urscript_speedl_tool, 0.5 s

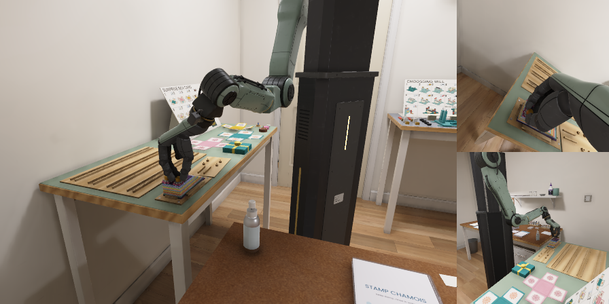R -139 267 659, 0 100 0, -90 0 45, 8, tips 18 41 149, 31 69 150, 8 67 150, -13 51 67. Base. Camera 342, 0 30 95, 100 1 0

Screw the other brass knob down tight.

speedl(in_tool([-0.003, 0.001, -0.016, 0.00, -0.01, -1.29]), a=5)
rq_move(223)
set_thumb([0.002, -0.005, 0.000])
set_index([0.000, 0.009, 0.000])
set_middle([0.000, 0.009, 0.000])
set_ring([0.000, -0.004, 0.014])
set_base([0.000, 0.000, 0.000])
